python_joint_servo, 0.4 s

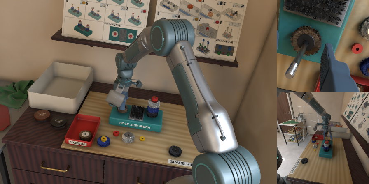R joints -26 50 83 0 47 -57, 609 282 111, 0 0 -100, -99 11 0, 68. Torso joints 329. Camera -409 270 855, 84 -5 -54, 1 -99 11
arm.servo_j([-0.455, 0.873, 1.441, -0.003, 0.824, -1.003])
arm.gripper.move(0.068)
torso.move(0.329)

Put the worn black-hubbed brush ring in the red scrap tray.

arm.servo_j([-0.451, 0.921, 1.436, -0.003, 0.776, -1.007])
